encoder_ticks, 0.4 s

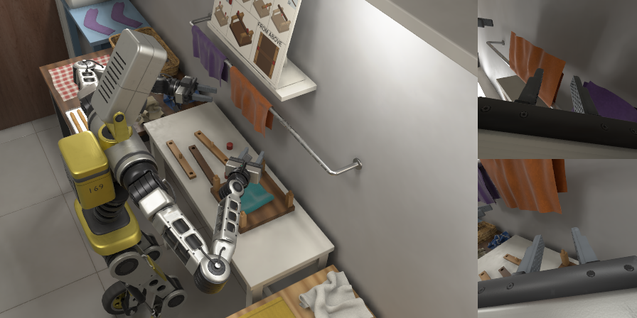R joints 24 73 -36 137 -163 18 55, 444 -148 247, 76 64 -11, 64 -77 1, 44. L joints 17 78 -28 129 6 1 68, 454 175 267, 70 -71 0, 71 70 0, 44. Torso joints 437. Base. Camera -246 -1232 1485, 36 61 -70, 87 -49 1
2319,2882,1642,3605,189,2251,2674,44,2245,2931,1727,3519,2118,2064,2822,44,437,0,0,2048

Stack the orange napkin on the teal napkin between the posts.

2276,2856,1692,3555,220,2136,2621,44,2245,2931,1727,3519,2118,2064,2822,44,436,0,0,2048
